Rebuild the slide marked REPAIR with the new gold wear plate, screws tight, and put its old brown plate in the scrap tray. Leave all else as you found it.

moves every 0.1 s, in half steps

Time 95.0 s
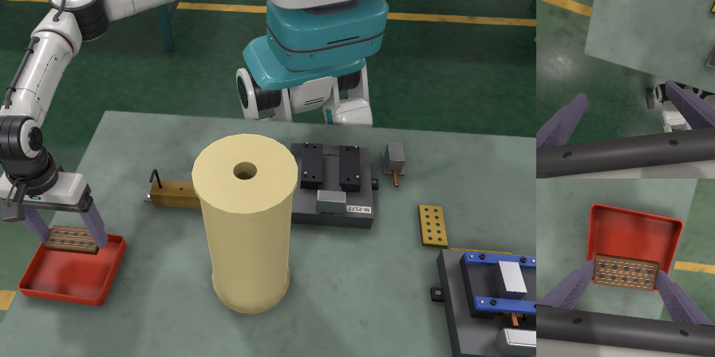C550 R408682362501600501401501512100e414607436 L650627452500600500407500465128e657564527

R495500493499502503500
hold
hold
hold
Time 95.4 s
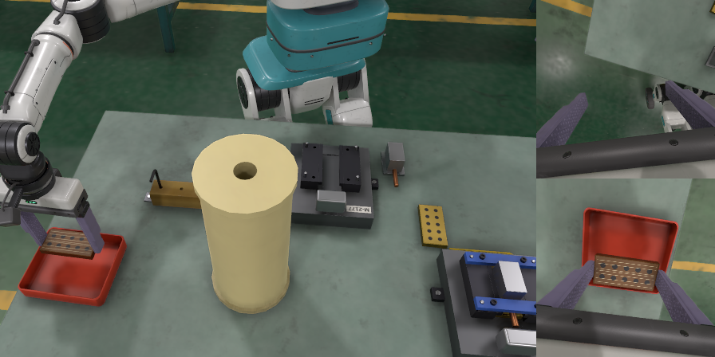C550 R407682361500600500401500513100e415607435 L650627452500600500406500465128e656564527

hold
R503496501
hold
hold
hold
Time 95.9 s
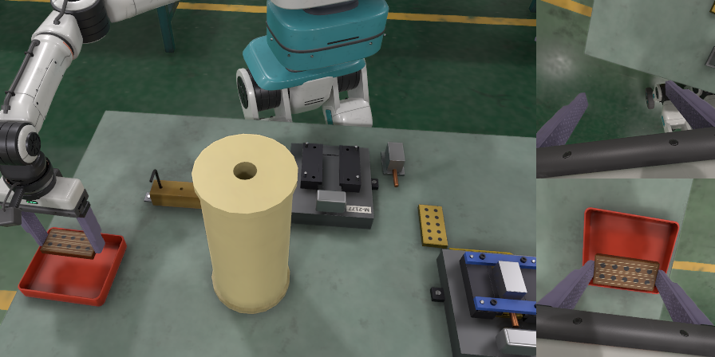C550 R407682361500600500401500512100e415607435 L650627452500600500406500465128e656564527

R500510504
R501524508500502500500
R502536506
R501540502
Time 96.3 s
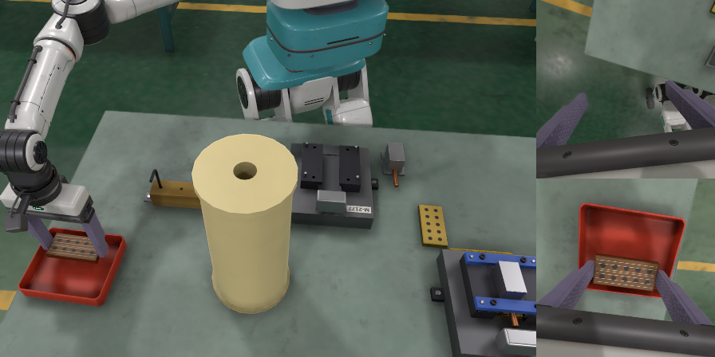C550 R408689362500600500401500513100e414608436 L650627452500600500406500465128e656564527

R502536499
R500526500
R500516500
R500508500
